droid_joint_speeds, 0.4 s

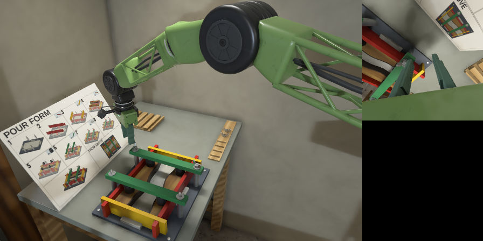R joints -9 73 48 0 59 -74, 1139 169 116, 0 0 -100, 99 -13 0, 44. Torso joints 862. Base. Camera 417 516 663, 66 -55 -51, -65 -76 0

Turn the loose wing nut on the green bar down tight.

[0.01, -0.14, 0.37, -0.01, -0.24, -0.60, 0.58, 0.000, 0.000, 0.000, 0.000]
